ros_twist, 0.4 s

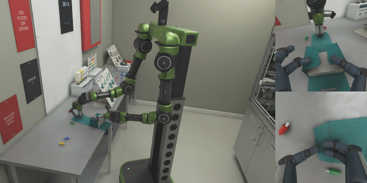R 621 -229 858, 15 -10 -98, -77 61 -18, 7, tips 0 -14 131, 12 11 131, -12 11 131. L 448 -90 926, 70 -59 -41, -69 -70 -17, 66, tips 0 31 129, 12 -74 140, -12 -31 130. Base. Camera 578 1271 1780, -28 -87 -41, -96 28 7

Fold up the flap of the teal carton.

right_twist: {linear: {x: -0.023, y: 0.015, z: 0.038}, angular: {x: 0.12, y: 0.18, z: 0.00}}
right_gripper: {position: 0.000}
right_thumb: {thumb_x: 0.000, thumb_y: 0.003, thumb_z: -0.004}
right_index: {index_x: 0.000, index_y: 0.000, index_z: 0.000}
right_middle: {middle_x: 0.000, middle_y: 0.000, middle_z: 0.000}
left_twist: {linear: {x: 0.000, y: 0.000, z: 0.000}, angular: {x: 0.00, y: 0.00, z: 0.00}}
left_gripper: {position: 0.066}
left_thumb: {thumb_x: 0.000, thumb_y: 0.000, thumb_z: 0.000}
left_index: {index_x: 0.000, index_y: 0.000, index_z: 0.000}
left_middle: {middle_x: 0.000, middle_y: 0.000, middle_z: 0.000}
cmd_vel: {linear: {x: 0.000, y: 0.000}, angular: {z: 0.000}}
